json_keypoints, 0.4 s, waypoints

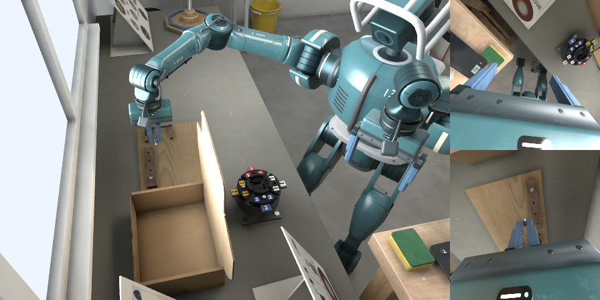R 551 -410 146, 0 0 -100, 82 -57 0, 9. L 401 150 323, 0 0 -100, 0 -100 0, 110. Base. Camera 985 250 878, -52 -47 -71, -68 74 2
{"right": {"points": [550.5, -411.0, 265.6, 538.6, -402.1, 145.7, 562.5, -418.7, 145.6]}, "left": {"points": [401.4, 150.5, 442.6, 401.6, 85.4, 322.7, 401.4, 215.4, 322.5]}, "base": [0.0, 0.0, 0.000]}

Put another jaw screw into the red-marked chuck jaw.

{"right": {"points": [468.8, -358.3, 343.2, 459.9, -351.8, 223.3, 476.3, -363.2, 223.1]}, "left": {"points": [401.3, 150.5, 442.5, 401.5, 85.4, 322.6, 401.3, 215.4, 322.5]}}
